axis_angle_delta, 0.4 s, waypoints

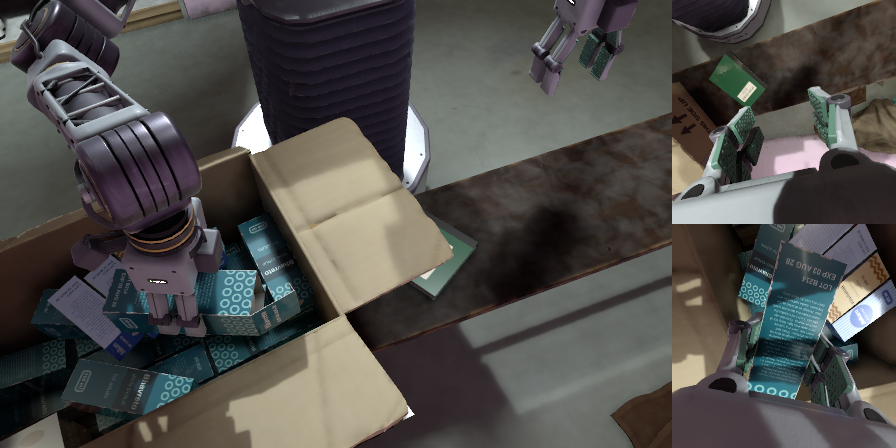R 697 -373 826, -4 -12 -99, -92 38 -1, 56. L 555 218 861, 0 0 -100, 0 100 0, 70. Camera 1016 -269 1356, -55 14 -82, 33 94 -6

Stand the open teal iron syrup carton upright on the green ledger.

right position: -1.5 12.2 6.1; rotation: 0.67 -0.39 -0.63 21.8; gripper: 5.0
left position: 0.0 0.0 0.0
